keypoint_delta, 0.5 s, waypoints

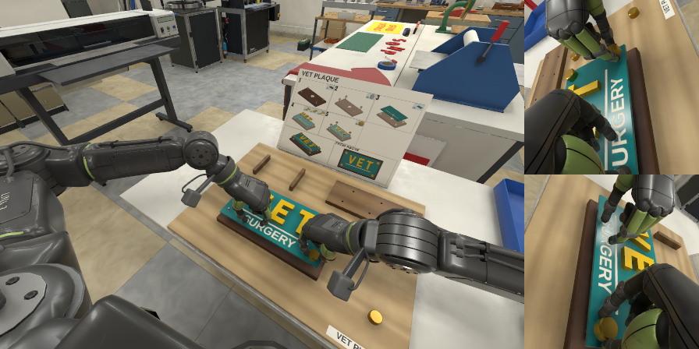R 114 457 216, 0 100 1, -60 -1 80, 6, tips 5 31 124, 23 60 126, 6 44 69, -10 42 62, -21 41 56. L -22 459 304, 0 100 1, -98 0 22, 17, tips 15 -25 124, 15 -70 125, 6 -43 74, -10 -40 66, -21 -39 59. Base. Camera 530, 0 70 72, 100 0 0

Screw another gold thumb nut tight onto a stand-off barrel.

R500500501496500505503500495t511502498i492498498m500500499r500500500l500500500 L499514501503500496494500498t501500500i500503500m500500500r500500500l500500500 B500500500
